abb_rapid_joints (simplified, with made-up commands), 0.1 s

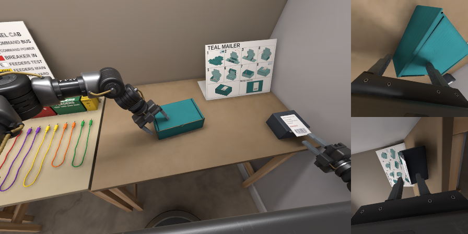R joints 42 91 -125 103 69 0 -12, 376 -601 80, 97 7 -23, -23 -2 -97, 34. L joints 85 21 -100 92 -52 4 8, 536 25 66, 0 -47 -88, 45 -79 42, 93. Torso joints 779. Base. Camera 125 -8 610, 63 -7 -77, -11 -99 0
T_ROB_R: MoveAbsJ [42.0,91.0,-124.7,102.6,68.6,0.5,-12.1], v10, fine, tool0;
T_ROB_R: g_MoveTo 34.1;
T_ROB_L: MoveAbsJ [85.2,20.5,-100.0,91.9,-52.0,4.4,8.1], v10, fine, tool0;
T_ROB_L: g_MoveTo 93.5;
Set_torso [778.8];
Set_base [0.0,0.0,0.0];

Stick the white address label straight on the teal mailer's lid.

T_ROB_R: MoveAbsJ [42.1,91.0,-124.6,102.7,68.4,0.2,-12.3], v10, fine, tool0;
T_ROB_L: MoveAbsJ [85.2,19.6,-100.5,90.9,-52.8,5.1,8.1], v40, fine, tool0;
T_ROB_L: g_MoveTo 92.7;
